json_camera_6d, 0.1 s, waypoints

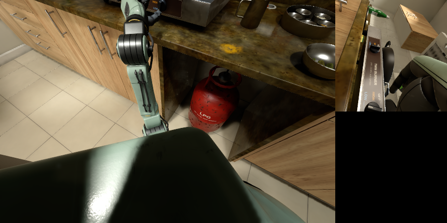R -61 -381 473, 53 -62 58, -71 -70 -10, 28, tips 20 23 148, 20 90 150, 8 51 85, -13 49 78. Base. Head 76 58. Camera 1129, 0 -53 -85
{"arm": {"position": [-0.061, -0.381, 0.473], "rotation": [-0.470, 0.358, 0.807, -0.709, -0.698, -0.103], "gripper": 0.028, "thumb": [0.020, 0.023, 0.148], "index": [0.020, 0.090, 0.150], "middle": [0.008, 0.051, 0.085], "ring": [-0.013, 0.049, 0.078]}, "base": [0.000, 0.000, 0.000], "head": [1.328, 1.012]}

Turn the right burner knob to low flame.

{"arm": {"position": [-0.065, -0.379, 0.468], "rotation": [-0.562, 0.291, 0.774, -0.635, -0.752, -0.178], "gripper": 0.030, "thumb": [0.020, 0.022, 0.148], "index": [0.019, 0.091, 0.150], "middle": [0.008, 0.052, 0.089], "ring": [-0.013, 0.049, 0.080]}, "base": [0.000, 0.000, 0.000], "head": [1.323, 1.002]}
